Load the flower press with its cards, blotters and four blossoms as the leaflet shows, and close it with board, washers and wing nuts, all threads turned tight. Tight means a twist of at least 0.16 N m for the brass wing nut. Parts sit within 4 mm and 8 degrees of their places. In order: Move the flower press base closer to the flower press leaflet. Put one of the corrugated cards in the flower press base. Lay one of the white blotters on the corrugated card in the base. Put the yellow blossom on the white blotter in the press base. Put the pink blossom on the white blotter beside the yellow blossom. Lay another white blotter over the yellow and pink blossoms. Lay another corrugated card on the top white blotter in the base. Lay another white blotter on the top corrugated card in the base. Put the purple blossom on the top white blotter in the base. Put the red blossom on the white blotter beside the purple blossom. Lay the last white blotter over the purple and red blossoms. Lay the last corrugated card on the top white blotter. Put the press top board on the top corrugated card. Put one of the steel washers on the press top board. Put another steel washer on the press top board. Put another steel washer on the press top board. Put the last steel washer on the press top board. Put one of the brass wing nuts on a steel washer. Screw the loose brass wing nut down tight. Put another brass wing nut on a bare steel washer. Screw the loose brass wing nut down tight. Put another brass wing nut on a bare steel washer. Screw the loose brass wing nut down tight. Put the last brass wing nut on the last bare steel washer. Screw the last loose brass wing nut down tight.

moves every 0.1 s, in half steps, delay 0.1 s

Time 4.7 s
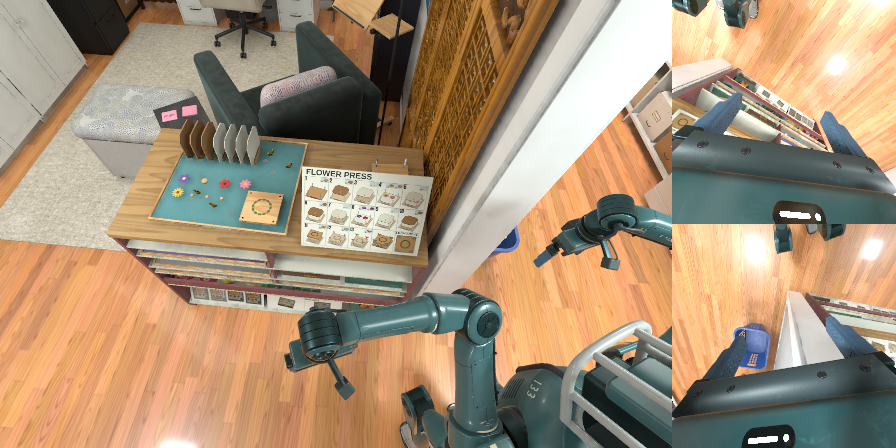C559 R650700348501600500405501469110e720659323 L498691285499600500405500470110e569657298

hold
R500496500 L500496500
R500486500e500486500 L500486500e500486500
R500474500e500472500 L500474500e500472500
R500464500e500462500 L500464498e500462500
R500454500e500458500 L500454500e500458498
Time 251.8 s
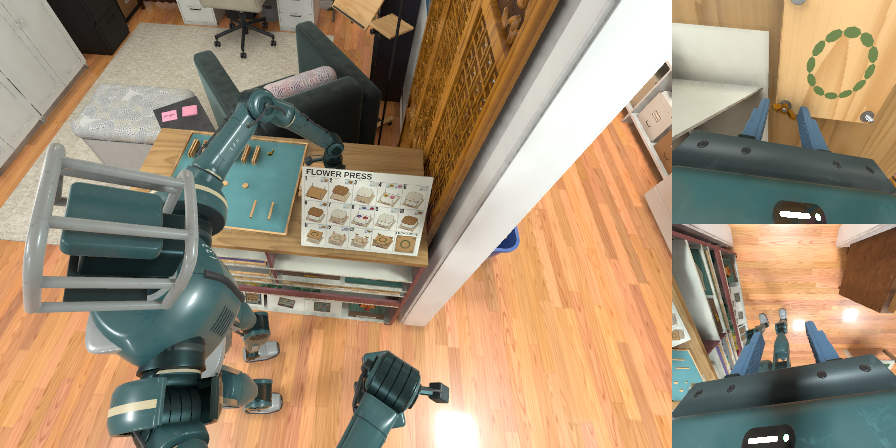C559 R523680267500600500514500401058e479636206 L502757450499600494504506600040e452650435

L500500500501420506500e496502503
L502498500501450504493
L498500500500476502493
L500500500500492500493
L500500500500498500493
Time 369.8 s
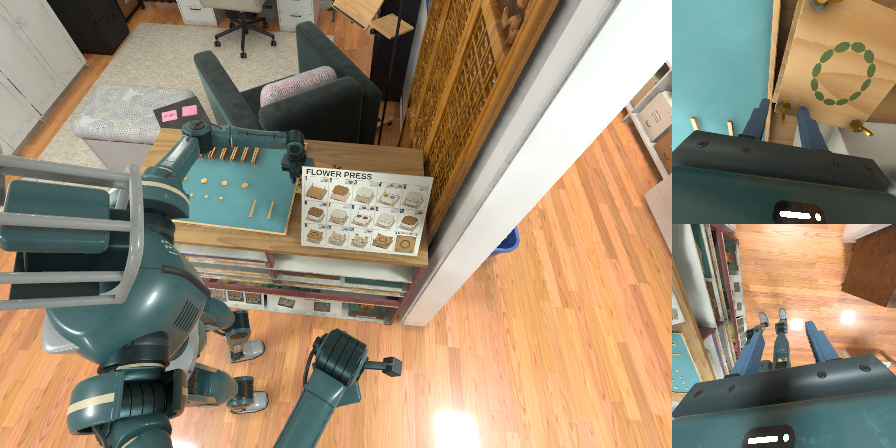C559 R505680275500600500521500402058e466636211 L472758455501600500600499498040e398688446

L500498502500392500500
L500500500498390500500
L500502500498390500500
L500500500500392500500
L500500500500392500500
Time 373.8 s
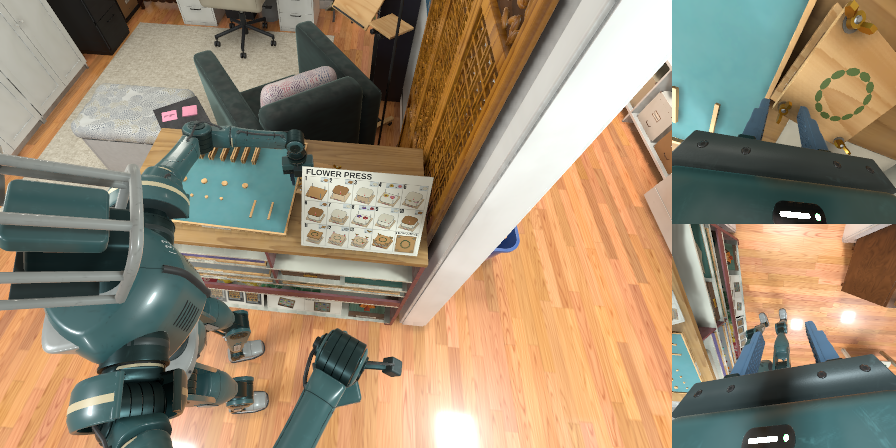C559 R505680275500600500521500402058e466636211 L472758456500600500595500530039e398689446

L500498500500390500500
L500500500500390500500
L500500500498390500500
L500500500498392500500
L500500500500392500500
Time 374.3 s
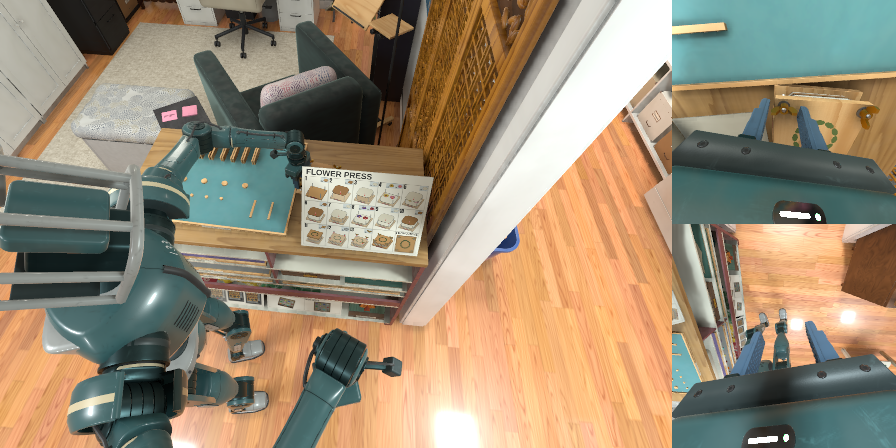C559 R505680275500600500521500402058e466636212 L472758456500600500521500598039e398690446

L500502500500392500493
L500500500500398500500
L500500500500408500493
L500500500500458500500
L500500500500532500493
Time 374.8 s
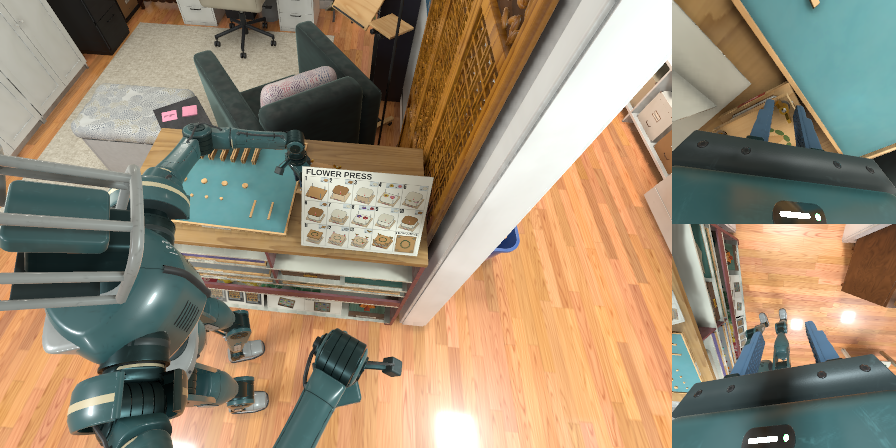C559 R505680275500600500521500402058e466636212 L472758456500600500436500577026e398691445

L500500500500580500500e500490502
L500500500500602500495
L500500500500606500500
L500500500500608500497
L500500500500608500500
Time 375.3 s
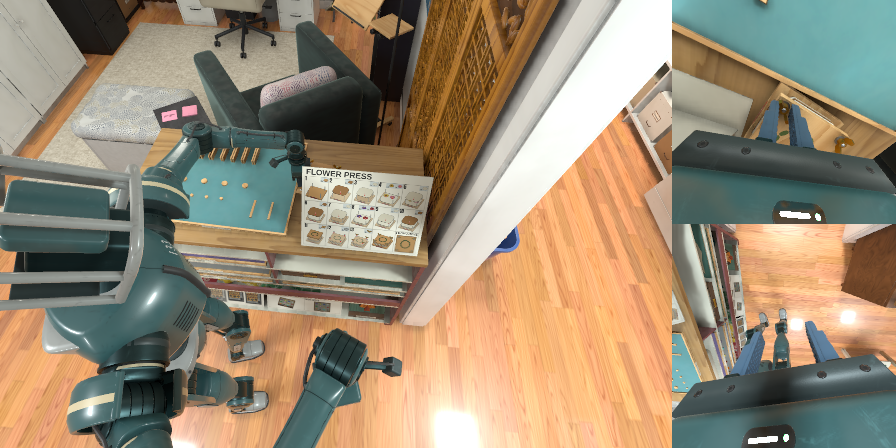C559 R505680275500600500521500402058e466636211 L472758456500600500511500599013e398690446

L500500500502610500500
L500500500502610500500
L500500500500608500500
L500500500500608500500
L500500500500608500500
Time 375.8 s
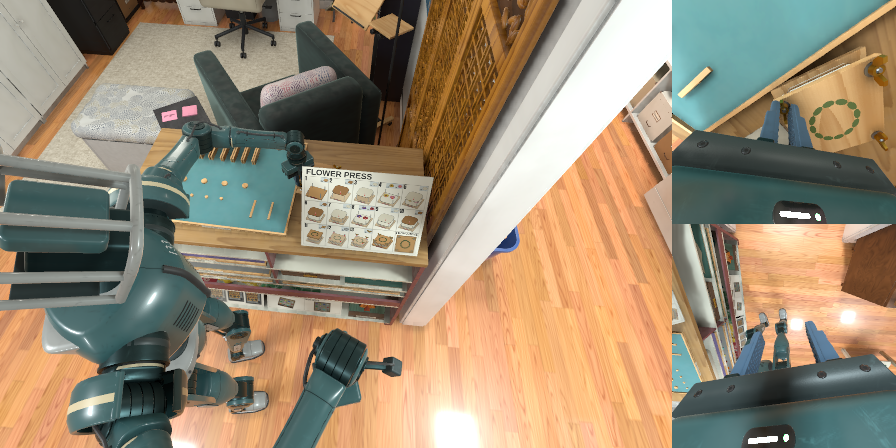C559 R505680275500600500521500402058e466636211 L472758456501600500595500530013e398689446

L500500500500608500500
L500500500502608500500
L500500500502610500500e498490502
L500500500500608500500
L500500500500578500500
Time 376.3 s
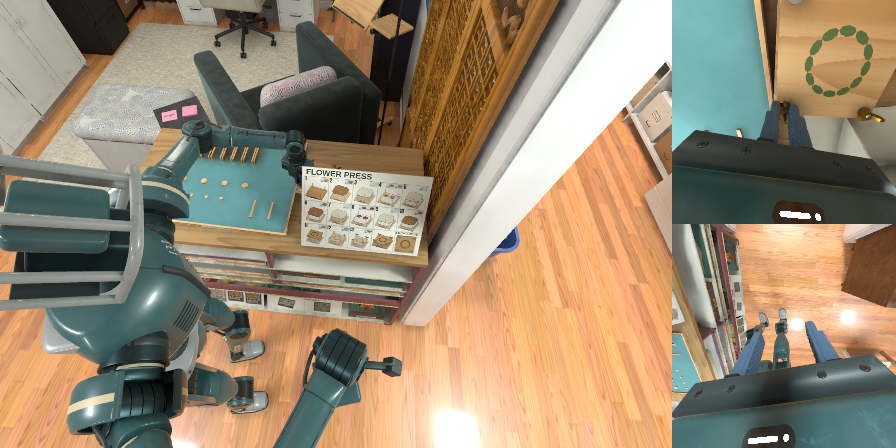C559 R505680275500600500521500402058e466636211 L471758456500600500581500441013e398688446

L500500502500536500500
hold
hold
L500500500500492500527
L500500500500454500500
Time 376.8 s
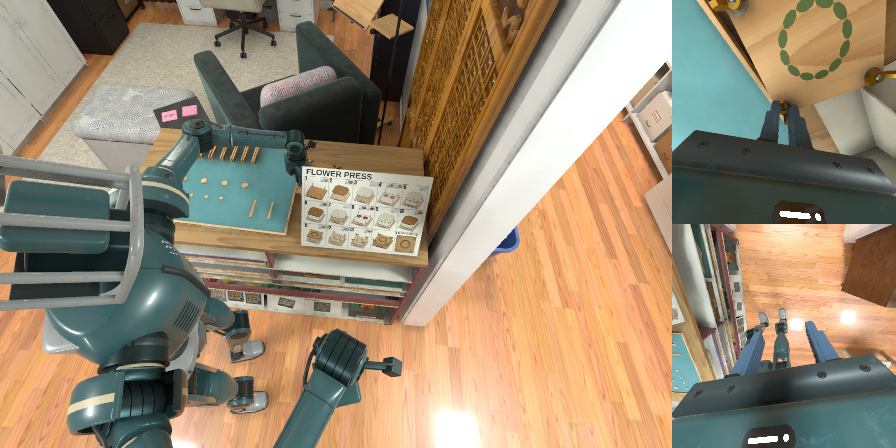C559 R505680275500600500521500402058e466636211 L472758456500600500564500423013e398688446

L500500500500412500500
L500500500500396500500
L500500500500394500500
L500500498500392500500
L500500498500390500500
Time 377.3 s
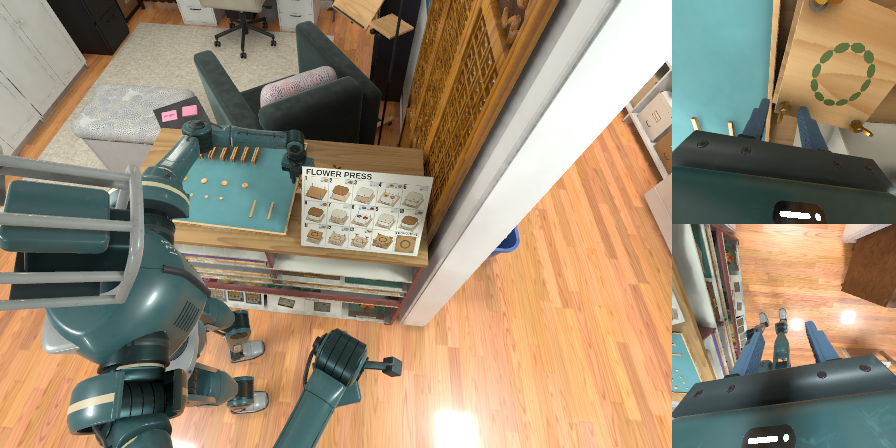C559 R505680275500600500521500402058e466636212 L471758456500600500600500498040e398689446

L500500500500392500500
L500500500498392500500e504496501
L500500500498392500500
L500498502500392500500
L500500500500392500500
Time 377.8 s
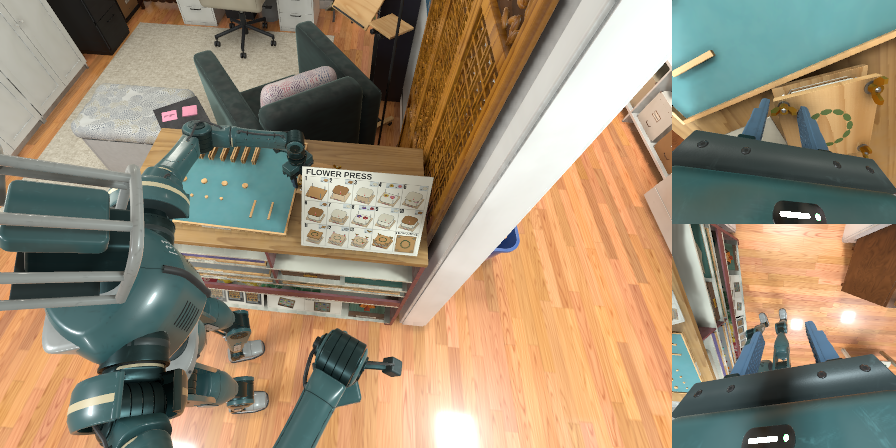C559 R505680275500600500521500402058e466636212 L472758456500600500552500585040e398689446

L500500500500392500500
L500500500500392500500
L500502500500394500493
L500500500500400500500
L500500500500422498500
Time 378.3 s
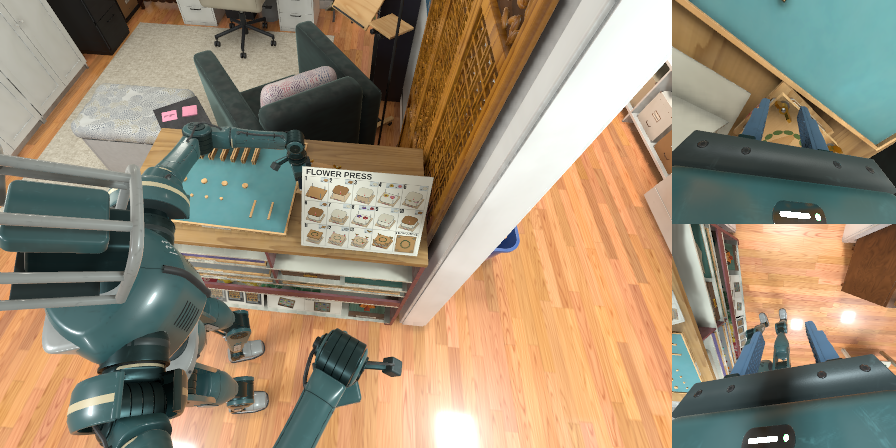C559 R505680275500600500521500402058e466636212 L472758456500600500446500584033e398690445

L500500498500486500493
L500500500500552500500
L502500500500582500493
L500500500500590500500
L500500500500590500493
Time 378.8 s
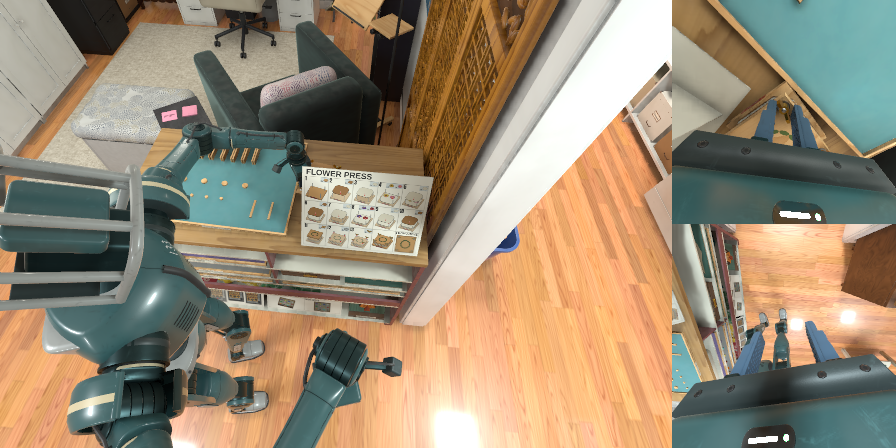C559 R505680275500600500521500402058e466636212 L472758456500600500474500597019e398690445

L500500500500590500500
L500500500500588500500e500490502
L500500500500586500500
L500500500500572500500
L500500500502558500500
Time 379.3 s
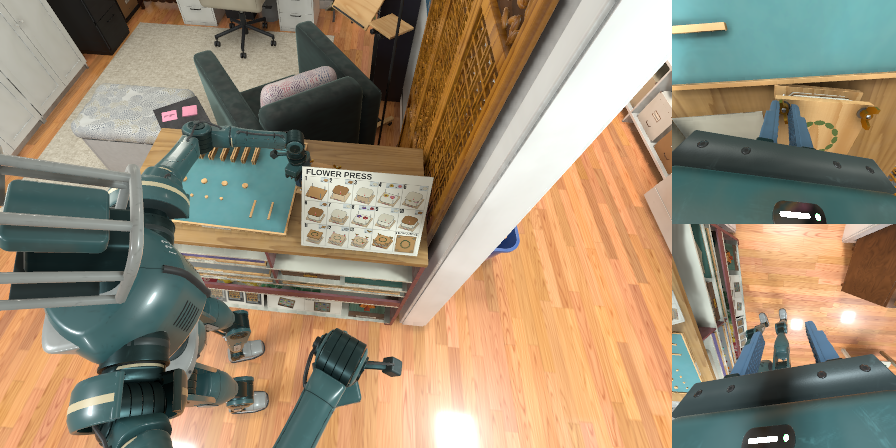C559 R505680275500600500521500402058e466635211 L472758456501600500554500584014e398689446

L500500500502544500500
L500500500500532500496
L500500500500516500509
L500500500500506500500
hold
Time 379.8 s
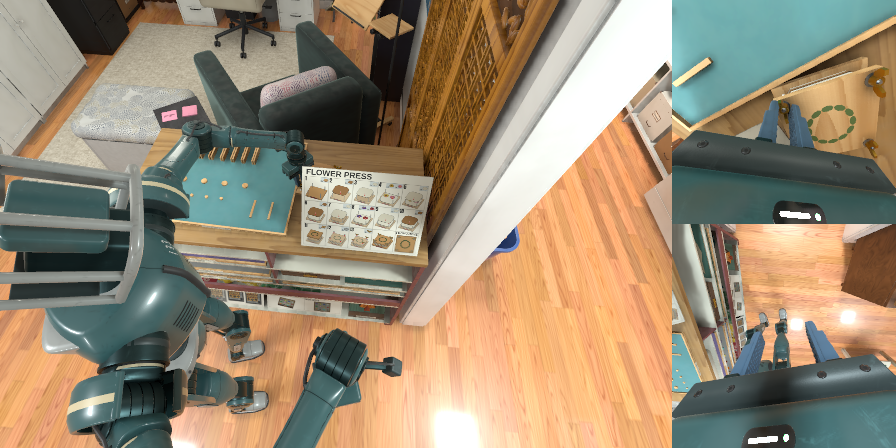C559 R505680275500600500521500402058e466635211 L472758456501600500576499566016e398689446

L500500500500502500507
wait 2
L500500500500490500510
L500498500500478500518
L500494500500476500500
L498486500500478500509
